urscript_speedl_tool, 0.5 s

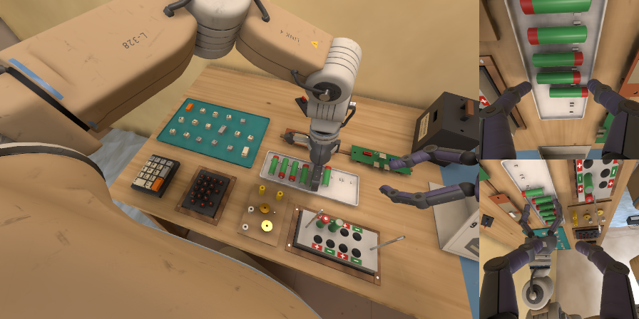R 269 313 176, -53 77 37, -58 0 -82, 43, tips 0 -30 146, 0 30 147. L 211 485 285, 20 98 -7, 34 0 94, 75, tips 0 46 146, 0 -46 147. Base. Head 35 56. Camera 523, 0 83 56, 100 0 0

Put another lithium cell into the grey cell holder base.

speedl(in_tool([0.000, 0.000, 0.000, 0.00, 0.00, 0.00]), a=5) # right
rq_move(167) # right
set_thumb([0.000, 0.000, 0.000]) # right
set_index([0.000, 0.000, 0.000]) # right
speedl(in_tool([0.007, 0.001, 0.025, 0.00, 0.00, -0.01]), a=5) # left
rq_move(159) # left
set_thumb([0.000, -0.016, 0.000]) # left
set_index([0.000, 0.016, 0.000]) # left
set_base([0.000, 0.000, 0.000])
set_head([0.00, 0.00])
